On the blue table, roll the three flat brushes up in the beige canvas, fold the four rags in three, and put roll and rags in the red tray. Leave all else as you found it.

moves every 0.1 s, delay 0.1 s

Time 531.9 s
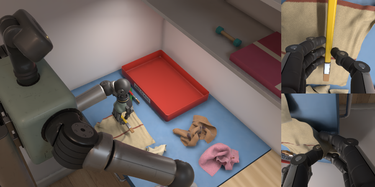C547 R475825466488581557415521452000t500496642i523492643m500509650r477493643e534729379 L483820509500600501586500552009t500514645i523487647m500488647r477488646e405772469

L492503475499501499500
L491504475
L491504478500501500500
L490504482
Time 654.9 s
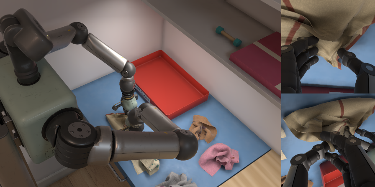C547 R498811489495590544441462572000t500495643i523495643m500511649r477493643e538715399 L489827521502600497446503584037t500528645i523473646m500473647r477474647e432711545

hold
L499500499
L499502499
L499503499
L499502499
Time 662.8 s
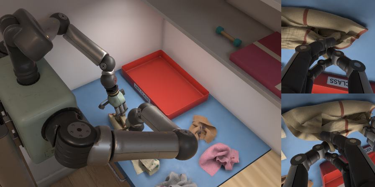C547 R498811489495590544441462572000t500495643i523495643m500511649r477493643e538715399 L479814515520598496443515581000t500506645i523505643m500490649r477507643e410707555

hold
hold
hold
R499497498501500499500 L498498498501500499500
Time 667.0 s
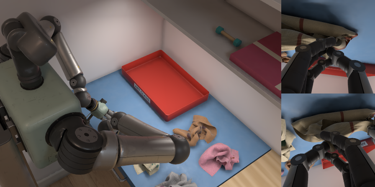C547 R484809480524582552436473572000t500495643i523495643m500511649r477493643e533729402 L466813508547584526442508581000t500506644i523505643m500490649r477507643e399708551

R492499512501500500500 L491499511 B500484499
R491499511e492504513 L491499511 B500483499
R491499511e492504513 L491499511 B500484499
R490499512e491505512 L490500512 B500484499
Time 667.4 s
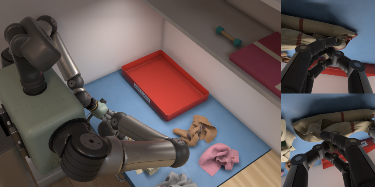C547 R485809480524581553436473572000t500495643i523495643m500511649r477493643e533732401 L467813507547584526442508581000t500506644i523505643m500490649r477507643e397705546

R491499511e491505510 L491499511 B500486499
R492498509e492504509 L491499510 B500487500
R493499508 L492499508 B500488500
R493499508 L493499507 B500489500
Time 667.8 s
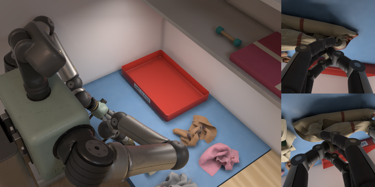C547 R485809480525581553436473572000t500495643i523495643m500511649r477493643e533734400 L466813507547584526442508581000t500506644i523505643m500490649r477507643e395703542

R495499506 L495498506 B500491500
R496499504 L496499505 B500493500
R497499503 L496499503 B500495500
L498499501 B500497500
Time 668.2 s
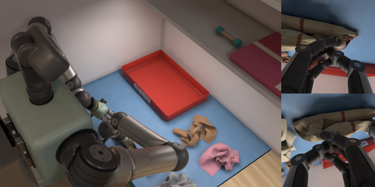C547 R485809480525581553436473572000t500495643i523495643m500511649r477493643e533735399 L467813507547584526442508581000t500506644i523505643m500490649r477507643e393702539

R499499500
R499499499
hold
hold
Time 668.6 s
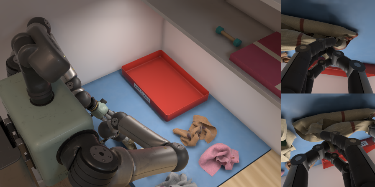C547 R485809480525581553436473572000t500495643i523495643m500511649r477493643e533735399 L467813507547584526442508581000t500506644i523505643m500490649r477507643e393702539

hold
R498500496501500499500 L498500497501500499500
R496502494501501498500 L496501496502500498500e494508498
R494504493502501497500 L494502494503500497500e492512497
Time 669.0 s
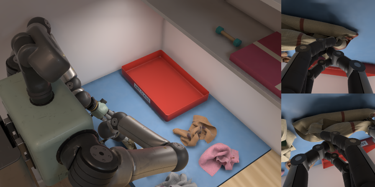C547 R484809479525581553436473572000t500495643i523495643m500511649r477493643e532736399 L466813507548584526442508581000t500506644i523505643m500490649r477507643e392703539

R492506492502501496500 L492503494503500496500e493515496
R492507491502501495500 L492504494504500496500e496518495
R493508491503501495500 L492504495504500496500e499520494
R494507492503501495500 L493505494504500496500e502520494
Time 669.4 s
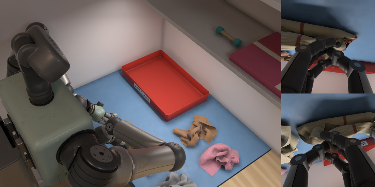C547 R481812476531577555435475572000t500495643i523495643m500511649r477493643e530736402 L463815505552580530442507581000t500506644i523505643m500490649r477507643e390710537

R494508493502502495500 L494505495504499496500e503522493
R493509494502502495500 L495506495504499496500e503523492
R493510494502501495500 L494507495504500495500e502524491
R494511494502501495500 L495508495505500495500e502524491
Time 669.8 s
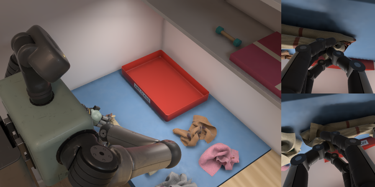C547 R479816474538573557435477573000t500495643i523495643m500511649r477493643e526738406 L461817503556575535442506581000t500506644i523505643m500490649r477507643e391720533

R495511495502501496500 L495508496504499496500e502523489
R497508496502501497500 L496507497503499497500e500518491
R498506497502500498500 L498505497503500498500e498513493
R499503498501500498500 L498502497502500499500e498507496
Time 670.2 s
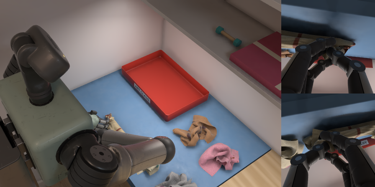C547 R477820472543569559435478573000t500495643i523495643m500511649r477493643e522738410 L459821502560570539442504581000t500506644i523505643m500490649r477507643e391728530

L499500498
hold
hold
hold
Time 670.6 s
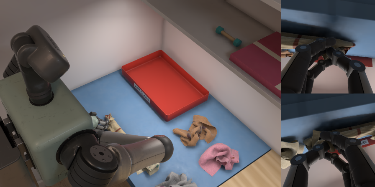C547 R477821472544568559435479573000t500495643i523495643m500511649r477493643e521738410 L459821502560569540442504581000t500506644i523505643m500490649r477507643e391729529

hold
hold
R500499497
R502499495
R502500495 L501500498
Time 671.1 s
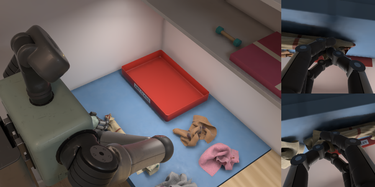C547 R478821471544568559435479573000t500495643i523495643m500511649r477493643e522738410 L459821502560569540442504581000t500506644i523505643m500490649r477507643e391729529

hold
L500499499
hold
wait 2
R499500498 L498500498
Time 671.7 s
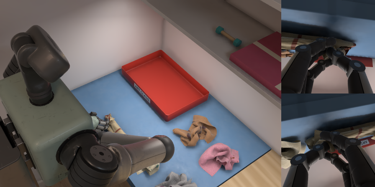C547 R478821471544568559435479572000t500495643i523495643m500511649r477493643e522738410 L460822502560569540442504581000t500506644i523505643m500490649r477507643e391729529

R498501498 L497501496e493504497
R496502498 L495502495501500499500e491507495
R495503497 L493502494e492508494
R494503497 L493502494501500498500e493507494
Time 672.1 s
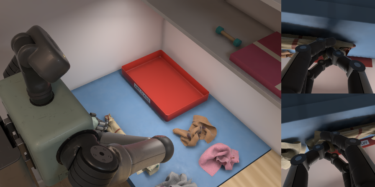C547 R477822471544568559435479573000t500495643i523495643m500511649r477493643e521739410 L458823501560569540442504581000t500506644i523505643m500490649r477507643e388732527

R495503497 L493502494e493507494
R497502497500500501500 L495502495501500499500e493506495
R498502497 L497502496e493505496
L498500497
